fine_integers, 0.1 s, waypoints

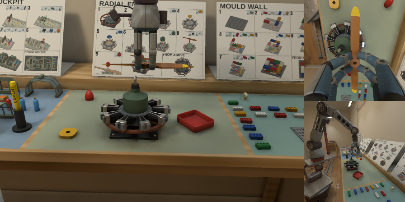R 771 229 170, 0 0 -100, 57 82 0, 7, tips 18 -10 146, 18 13 146, -18 12 146, -18 -11 146. Base. Camera 390 -319 355, 55 74 -40, 81 -59 2
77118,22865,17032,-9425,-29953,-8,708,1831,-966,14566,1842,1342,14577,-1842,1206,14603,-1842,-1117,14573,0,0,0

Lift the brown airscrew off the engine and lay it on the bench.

81290,25146,14692,-8647,-30222,-134,0,1835,29,14106,1842,-79,13992,-1842,-314,13924,-1842,369,13915,7,-5,5
